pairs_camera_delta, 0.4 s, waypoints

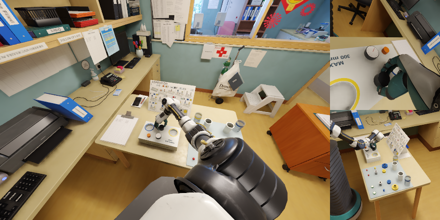R -28 134 870, 1 70 71, -92 28 -27, 35, tips 15 20 124, 24 71 125, 6 70 126, -10 40 66, -21 39 59. Base. Head -43 45. Camera 1561, 0 -70 -71

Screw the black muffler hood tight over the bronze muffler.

position x=+1 y=+0 z=+0 rotation rx=+0.1 ry=+31.2 rz=+31.8 grip=-17 thumb thumb_x=+3 thumb_y=+21 thumb_z=-4 index index_x=-2 index_y=-12 index_z=-3 middle middle_x=+0 middle_y=-12 middle_z=-4 ring ring_x=+0 ring_y=+0 ring_z=-4 little little_x=+1 little_y=+1 little_z=-5 | base forward=+0 left=+0 turn_left=+0.0
